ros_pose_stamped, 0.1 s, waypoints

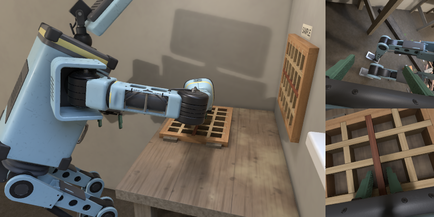R 620 -139 799, 36 34 -87, 69 -72 0, 30. L 247 146 729, -21 -67 -71, -91 -12 39, 110. Camera -56 -1015 1300, 43 82 -38, 88 -48 -2
right_pose: {position: {x: 0.6204, y: -0.1386, z: 0.7987}, orientation: {x: -0.896, y: -0.362, z: -0.240, w: 0.094}}
right_gripper: {position: 0.0303}
left_pose: {position: {x: 0.2467, y: 0.1457, z: 0.7294}, orientation: {x: 0.739, y: -0.558, z: 0.125, w: 0.357}}
left_gripper: {position: 0.1100}

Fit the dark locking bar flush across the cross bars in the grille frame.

right_pose: {position: {x: 0.6117, y: -0.1440, z: 0.8370}, orientation: {x: -0.896, y: -0.360, z: -0.242, w: 0.096}}
right_gripper: {position: 0.0403}
left_pose: {position: {x: 0.2469, y: 0.1455, z: 0.7294}, orientation: {x: 0.738, y: -0.559, z: 0.125, w: 0.357}}
